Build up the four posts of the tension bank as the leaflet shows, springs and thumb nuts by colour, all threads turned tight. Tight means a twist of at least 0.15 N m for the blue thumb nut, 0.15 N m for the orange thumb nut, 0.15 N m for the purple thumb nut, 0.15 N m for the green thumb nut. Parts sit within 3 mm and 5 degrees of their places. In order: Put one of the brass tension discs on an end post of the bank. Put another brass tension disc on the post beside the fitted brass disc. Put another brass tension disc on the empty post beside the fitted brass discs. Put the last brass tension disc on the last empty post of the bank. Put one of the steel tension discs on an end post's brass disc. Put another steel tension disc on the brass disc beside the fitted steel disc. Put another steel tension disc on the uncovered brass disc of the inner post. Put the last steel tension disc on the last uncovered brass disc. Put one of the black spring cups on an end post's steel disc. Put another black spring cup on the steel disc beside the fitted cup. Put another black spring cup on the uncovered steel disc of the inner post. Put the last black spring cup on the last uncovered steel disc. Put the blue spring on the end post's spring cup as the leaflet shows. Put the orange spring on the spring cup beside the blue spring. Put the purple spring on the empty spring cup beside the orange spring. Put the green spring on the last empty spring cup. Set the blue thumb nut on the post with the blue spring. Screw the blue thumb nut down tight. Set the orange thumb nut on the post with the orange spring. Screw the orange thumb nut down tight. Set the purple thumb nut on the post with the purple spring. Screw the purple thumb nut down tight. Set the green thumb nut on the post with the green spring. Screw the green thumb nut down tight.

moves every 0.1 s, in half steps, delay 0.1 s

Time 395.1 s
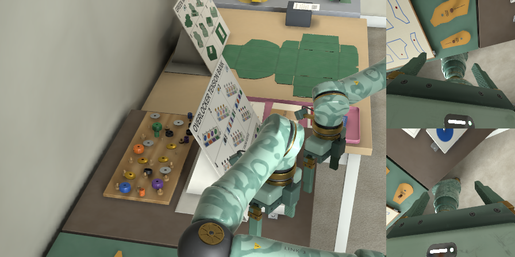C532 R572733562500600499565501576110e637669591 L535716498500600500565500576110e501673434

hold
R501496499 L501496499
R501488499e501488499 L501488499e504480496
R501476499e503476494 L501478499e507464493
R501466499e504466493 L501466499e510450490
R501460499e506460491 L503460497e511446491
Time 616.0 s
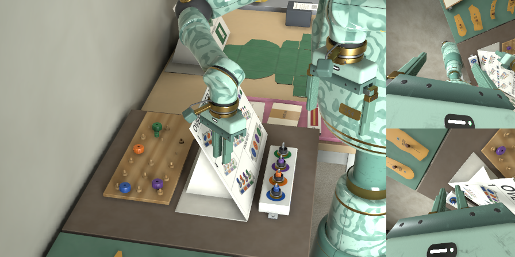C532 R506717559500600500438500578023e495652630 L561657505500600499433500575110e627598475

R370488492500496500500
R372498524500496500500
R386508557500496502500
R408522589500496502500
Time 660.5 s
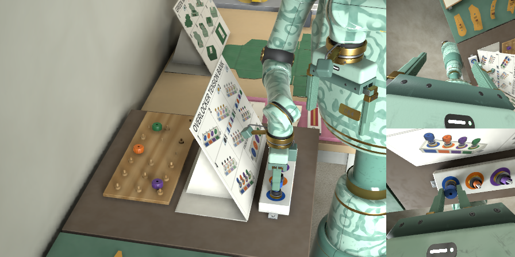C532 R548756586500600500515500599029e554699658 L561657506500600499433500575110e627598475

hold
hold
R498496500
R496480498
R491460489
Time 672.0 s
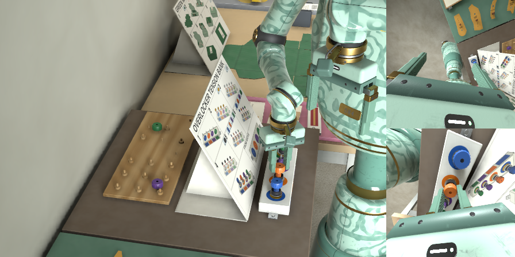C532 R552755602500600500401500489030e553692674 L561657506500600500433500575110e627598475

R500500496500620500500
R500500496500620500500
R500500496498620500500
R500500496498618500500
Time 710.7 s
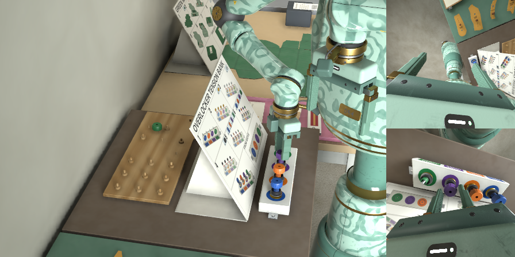C532 R555754618499600500537500407038e520673675 L561657506500600499433500575110e627598475

R500500500502376500500
R500500500500376500500
R500498500500384500500
R500498500500424500500
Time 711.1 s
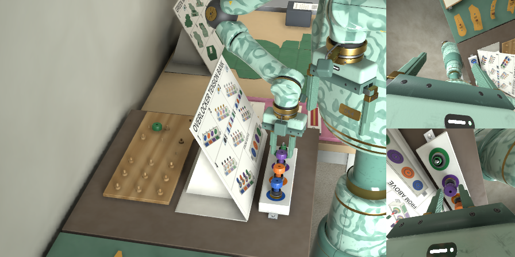C532 R555754618500600500595500470038e515671670 L561657505500600499433500575110e627598475

hold
hold
hold
R502500500500550500483
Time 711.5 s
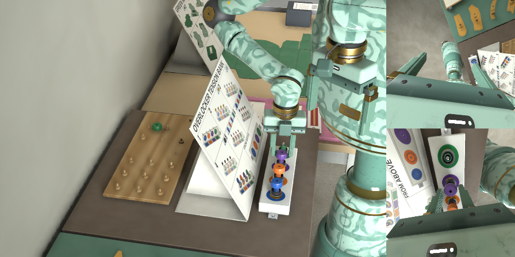C532 R555754618500600500600500493038e513670669 L561657506500600499433500575110e627598475

R502500500500600500500
R502500502500624500500
R502500502500626500500
R504500500500626500500e519506517
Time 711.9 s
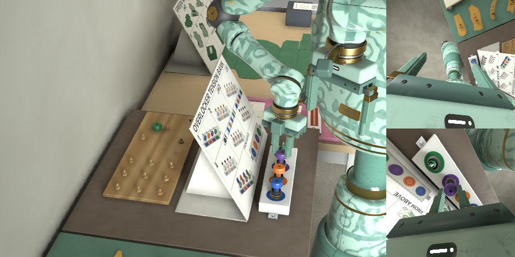C532 R555754618499600500565500424029e517672673 L561657505500600500433500575110e627598475

R504500500500626500500
R504500498500624500500
R504500498498624500500
R504500498498626500500
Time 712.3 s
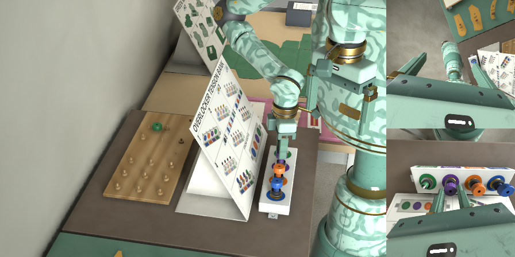C532 R555754618499600501493500400029e521673675 L561657506500600500433500575110e627598475

R504500496498626500500
R504500496498626500500
R504500496498626500500
R502500494498626500500
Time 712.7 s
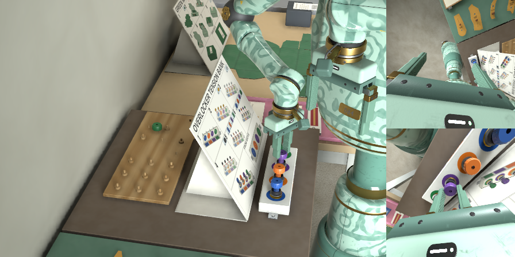C532 R555754618500600501418500443029e527675680 L561657506500600499433500575110e627598475

R502500494498626500500
R502500494498626502500
R502500494498626502500
R500500494498626502500e547514515
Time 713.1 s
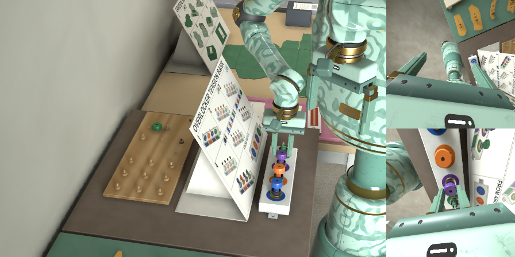C532 R555754618500600501408500540029e538678685 L561657506500600499433500575110e627598475

R500500494498626500500
R500500494498626502500
R498500494498626502500
R498500494498626502500
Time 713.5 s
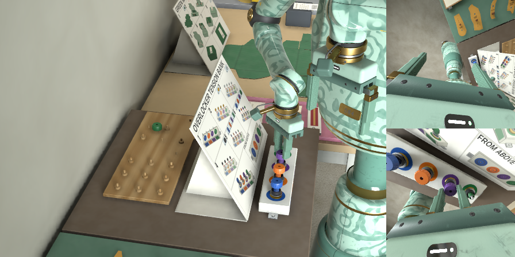C532 R556754618500600501474500597029e550681688 L561657506500600499433500575110e627598475

R498500496498618500500e578514503
R498500496500576500500
R498500496500530502500
hold
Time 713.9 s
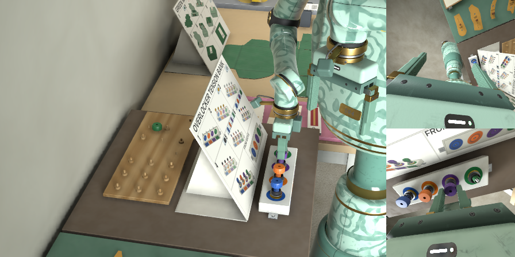C532 R556754618500600501529499596029e561683688 L562657506500600499433500575110e627598475

hold
R500500500500500500500
hold
hold
hold
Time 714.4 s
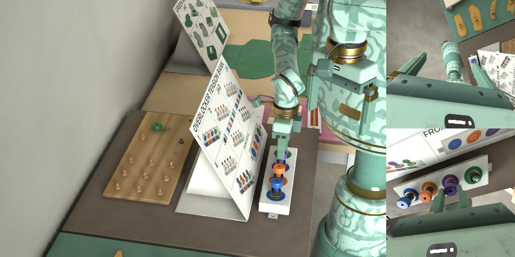C532 R556754618500600501530499596029e561683688 L561657505500600500433500575110e627598475

R500500498498450500510
R498500496498400500509
R498500498500378500500
R500500500500376500500
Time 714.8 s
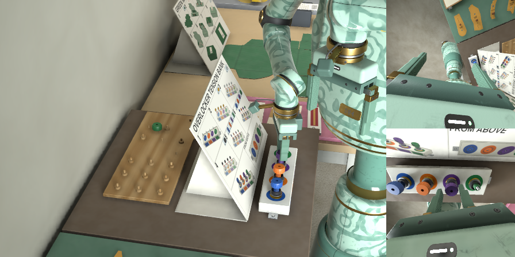C532 R555754617500600500474500597038e550681687 L561657505500600499433500575110e627598475

R500500502500376500500
R500498502500376500500
R500498500500376498500
R502500500500376498500
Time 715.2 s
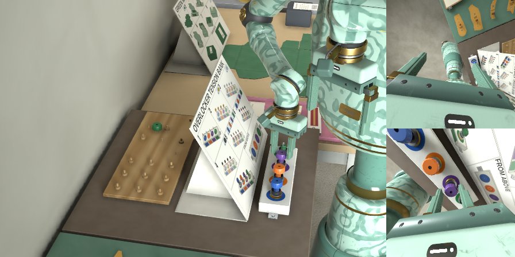C532 R555754618500600500408500539038e537678685 L561657506500600499433500575110e627598475

R502500500500376500500
R500500500500376500500
R500500500502376500500
R500500502500376500500
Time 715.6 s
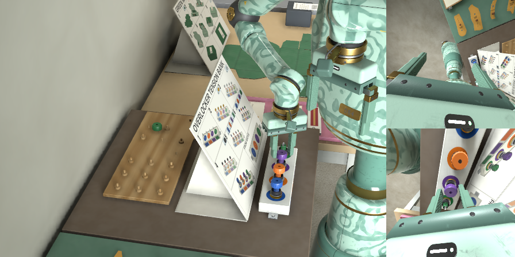C532 R555754618500600500412500453038e529676681 L561657506500600499433500575110e627598475

R502498500500376500500
R500498500500376500500
R500500500500376500500
R500500502500376500500
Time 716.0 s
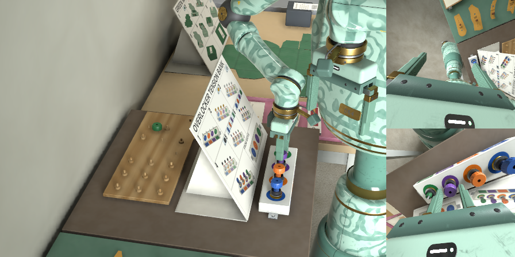C532 R555754618500600500471500404038e524674678 L561657506500600499433500575110e627598475

R500500502500376500500
R500498500500376500500
R500500500502376500500
R500500500502376500500
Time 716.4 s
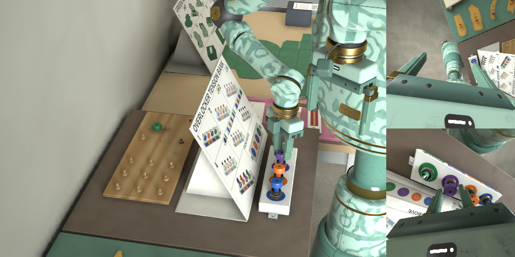C532 R555754618500600500557500418038e519672674 L561657506500600499433500575110e627598475

R500500502500376500500e472488472
R500498500500384498500
R500498500500426498500
hold
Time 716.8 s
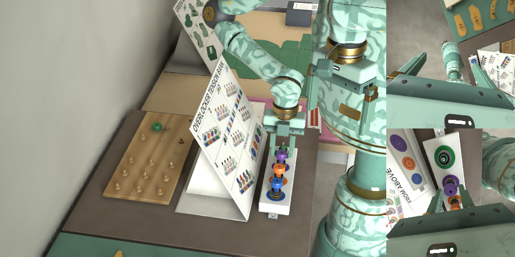C532 R555754618500600500600500491038e512670668 L561657505500600499433500575110e627598475

R502500502500496500500
hold
R500500500500508500483
R500500498500550500500
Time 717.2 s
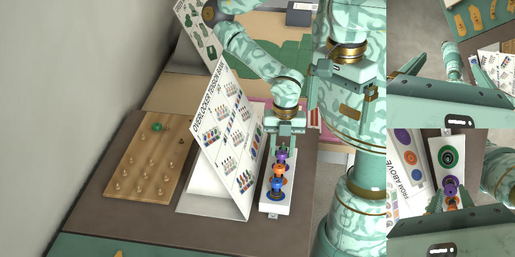C532 R555754618500600500600500492038e512670668 L561657506500600499433500575110e627598475

R502500500500596500500
R502500500500620500500
R502500500500624500500
R502500498500624500500
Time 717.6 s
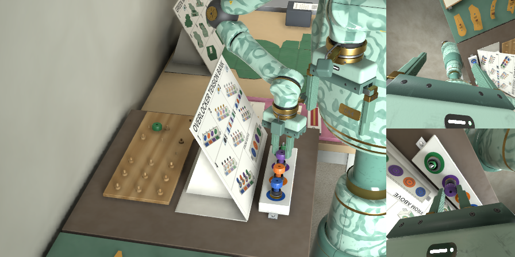C532 R555754618500600500565500424030e517672672 L561657506500600500433500575110e627598475

R502500498500624500500
R502500498500624500500
R502500498500624500500
R502500498500626500500
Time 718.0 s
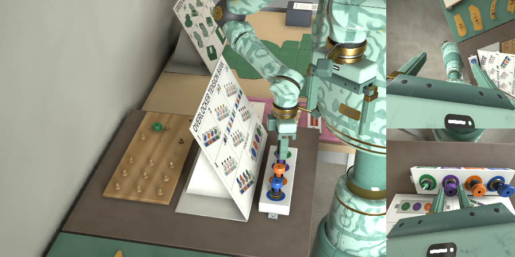C532 R555754618500600500493500400030e521673676 L561657506500600500433500575110e627598475

R502500498500626500500
R502500498500624500500
R502500498500624500500
R502500496500624500500
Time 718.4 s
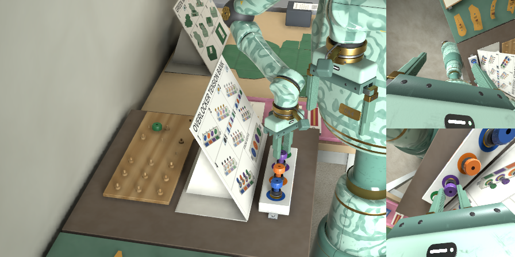C532 R555754618500600500411500454030e529676681 L561657506500600500433500575110e627598475

R502500496500624500500
R502500496500624500500
R502500496498624500500e539510514
R500500496498624500500
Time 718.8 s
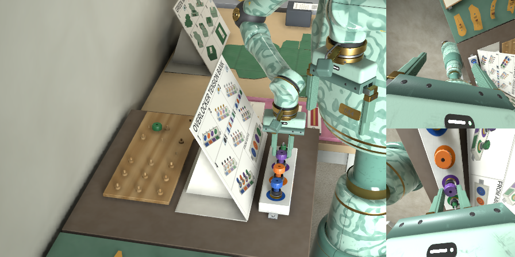C532 R555754618500600501405500530030e535678684 L561657506500600499433500575110e627598475

R500498496498624500500
R500498496500624500500
R500498496500624500500
R500498496500624502500
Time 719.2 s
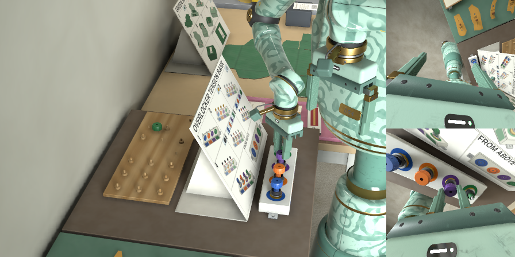C532 R555754618501600501463500593030e546680687 L561657506500600499433500575110e627598475

R500498496500616502500
R500498496500574502500
R500498496500530500500
R500498496498506500500e498500500
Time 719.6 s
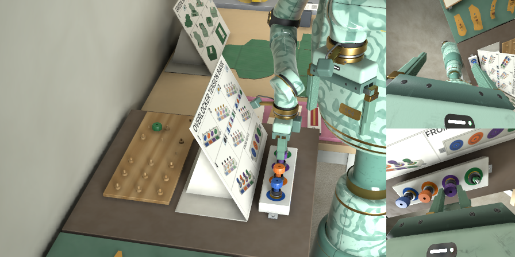C532 R555754618500600501528499596030e561683688 L561657506500600499433500575110e627598475

Re494500500
hold
R500498496498490500510
R500498496498448500508
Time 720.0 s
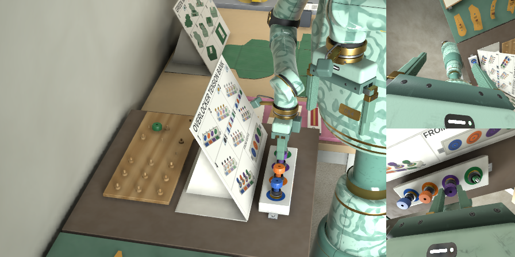C532 R555754618500600500528499596031e560683688 L561657506500600499433500575110e627598475

R500498496498404500500
R500500500500380500500
R500500500500376500500
R502500500500376500500e427484484
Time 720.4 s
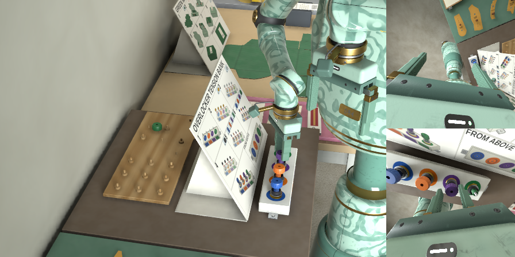C532 R555754618500600500462500593038e550681687 L561657505500600499433500575110e627598475

R502500500500376500500
R500500502500376500500
R500500502500376498500
R500500500500376498500
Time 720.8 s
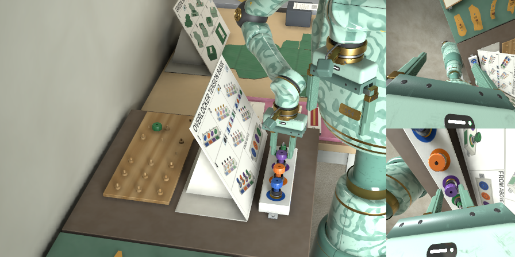C532 R555754618500600500402500518038e534677683 L561657505500600499433500575110e627598475

R500500500500376500500
R500498500500376500500
R502498500500376500500
R502500500500376500500
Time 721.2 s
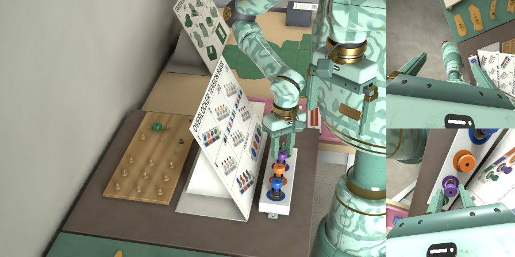C532 R555754618500600500425500434038e526675679 L561657505500600499433500575110e627598475

R500500502500376500500
R500500502502376500500
R500498500500376500500
R500498500500376500500
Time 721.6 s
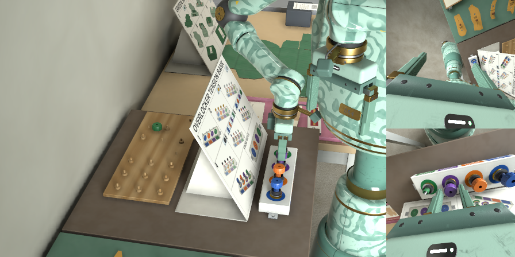C532 R555754618500600500494500400038e522674676 L561657506500600499433500575110e627598475

R500500500500376500500
R500500500500376500500
R500500502500376500500
R500498502500376500500
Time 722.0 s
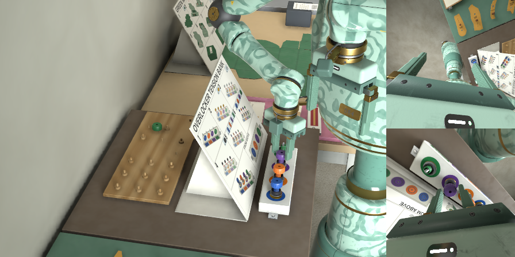C532 R555754618500600500581500441038e516671671 L561657505500600499433500575110e627598475

R500500500500384500500
R500500500500426500500
R500500500502472500500
hold
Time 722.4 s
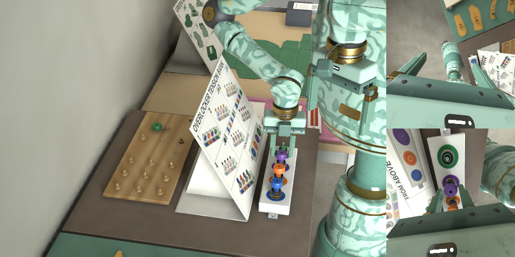C532 R555754618500600500600500493038e513670668 L561657505500600499433500575110e627598475

R500498500500500500500
hold
hold
R502500500500546500483
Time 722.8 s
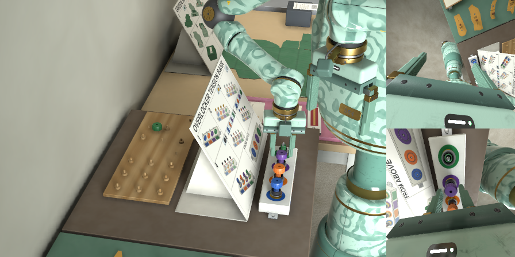C532 R555754618500600500600500493038e513670668 L561657505500600499433500575110e627598475

R502500500500592500500
R502500500500614500500
R502500500500616500500
R502500500500616500500
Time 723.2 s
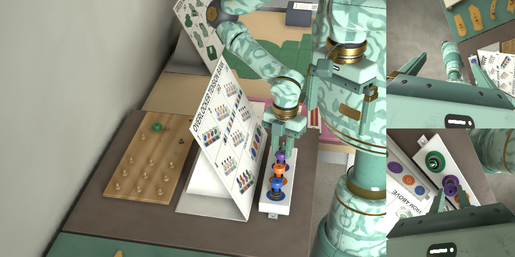C532 R555754618500600500570500428030e517672672 L561657506500600500433500575110e627598475

R502500500500614500500
R502500498500614500500
R502500498500616500500
R502500498500616500500e521508513
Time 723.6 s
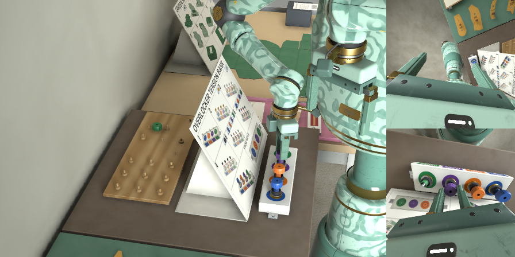C532 R555754618500600500505500400030e520673675 L561657506500600500433500575110e627598475

R502500498500616500500
R502500498500616500500
R502500496500614500500
R502500496500614500500
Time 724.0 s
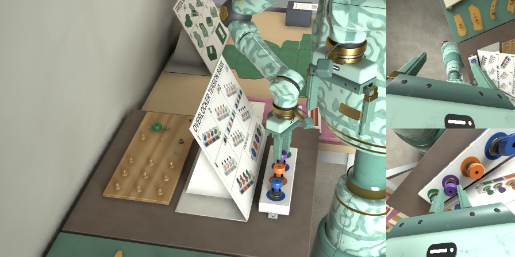C532 R555754618500600500422500437030e527675680 L561657506500600500433500575110e627598475

R502500496500616500500
R502500496498616500500
R502500496498616500500
R502500496500614502500
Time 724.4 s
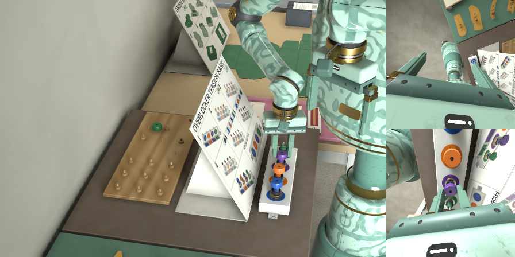C532 R555754618500600500401500515030e534677683 L561657506500600500433500575110e627598475

R500500496500610502500
R500500496498592500500e531508510
R500500496498570500500
R500500496498558500500
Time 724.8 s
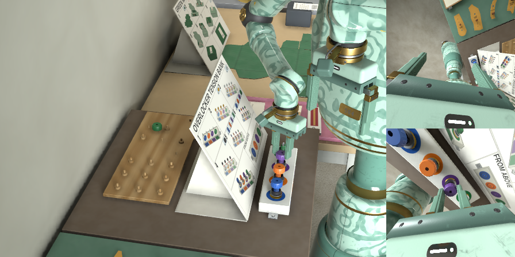C532 R555754618500600501432500573030e541679686 L561657506500600500433500575110e627598475

R500500496498556500500
R500500496498554500500
R500500496498554500500
R500500496500554500500
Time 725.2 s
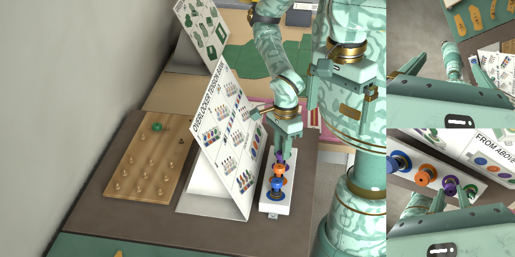C532 R555754618500600500461500592030e546680687 L561657506500600499433500575110e627598475

R500500496500556500500
R500500496498556502500
R502500498498554500500e532506504
R504500496498540500500
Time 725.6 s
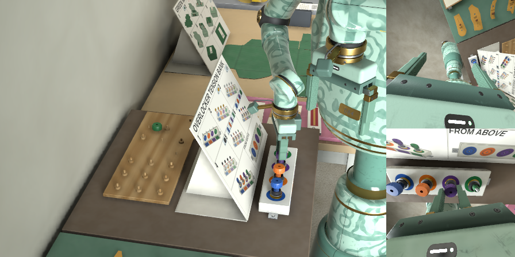C532 R555754618499600500499500600030e553682688 L561657506500600499433500575110e627598475

R504500496500528500500
R500500500500492500500
hold
hold
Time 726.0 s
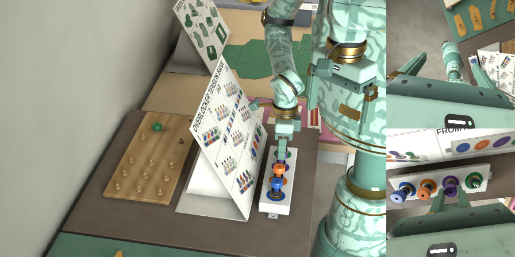C532 R555754618500600500508500600030e556682688 L561657506500600499433500575110e627598475

hold
hold
R500500500500498500510
R500500500500498500508
hold
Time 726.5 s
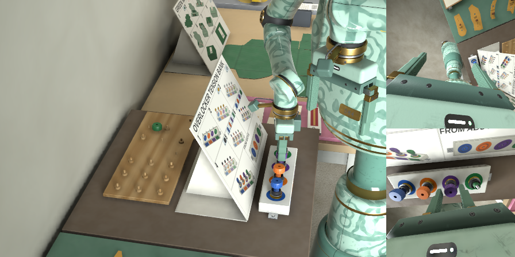C532 R555755618500600500507500600039e555682688 L561657505500600499433500575110e627598475

hold
R500492498
R495474490
R484456473
